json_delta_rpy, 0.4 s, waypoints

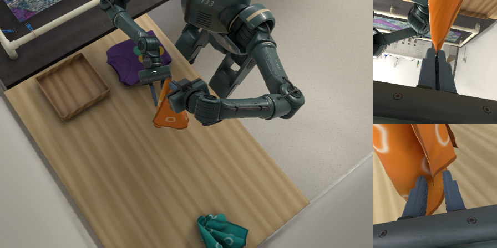R 414 193 982, 36 86 -37, 91 -41 -5, 22. L 418 270 1218, -7 -79 -61, 100 -9 0, 2. Base. Camera 789 751 2298, -28 -30 -91, -80 60 4

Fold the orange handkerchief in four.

{"right": {"position": {"x": 7.8, "y": 18.0, "z": -7.6}, "rotation": {"roll": 0.0, "pitch": 0.0, "yaw": -0.1}}, "left": {"position": {"x": 0.0, "y": -0.3, "z": 0.4}, "grip": 0.01}, "base": {"forward": -0.3, "left": -0.2, "turn_left": 0.0}}
